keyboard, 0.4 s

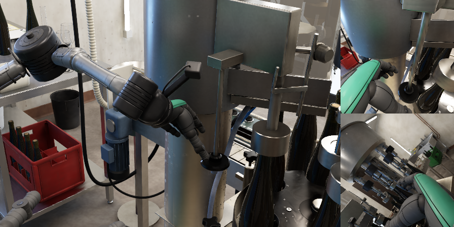R -98 289 337, 52 -6 85, 85 -5 -52, 96, tips 15 -12 123, 21 106 124, 4 106 125, -13 107 122, -28 104 102. L 68 433 741, 59 81 3, 5 0 -100, 87, tips 15 4 125, 21 -98 126, 4 -98 125, -12 -99 122, -28 -100 105. Camera 1680, 1 45 89, 100 -1 0

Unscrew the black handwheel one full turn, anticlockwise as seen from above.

L> d22 f31 w3 e14 x34 thumb 0 -13 0 index 0 13 0 middle 0 14 0 ring 0 15 0 little 1 10 3
